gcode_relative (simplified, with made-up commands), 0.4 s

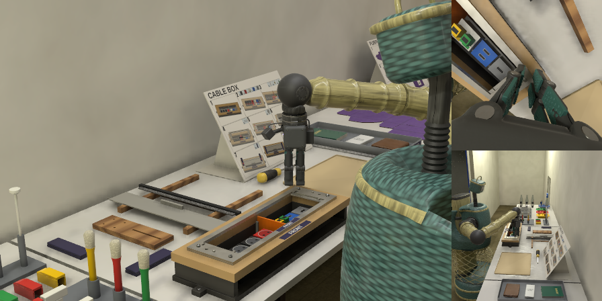R 568 -139 111, -1 -1 -100, 76 -65 0, 18. Base. Camera -621 964 698, 77 -57 -30, -60 -80 -2

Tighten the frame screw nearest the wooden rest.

G91 G1 X-0.2 Y0.5 Z-6.3
